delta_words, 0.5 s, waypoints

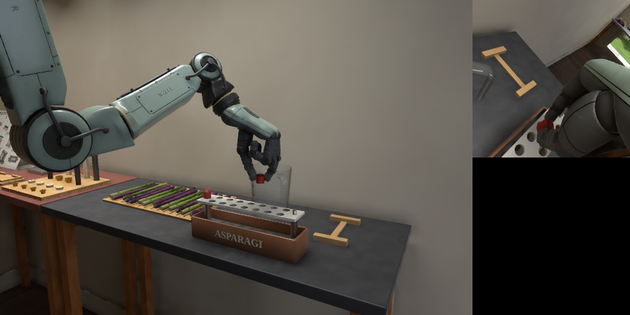R 53 184 771, 1 100 -1, 98 -1 -22, 3, tips 21 42 148, 21 74 150, 8 54 76, -13 51 68. Base. Camera 354, 0 18 98, 100 0 0

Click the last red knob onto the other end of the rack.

R right 64 down 18 near 62 cw 17 tipright 1 close 3t504529488i505472488m500500500r500499500
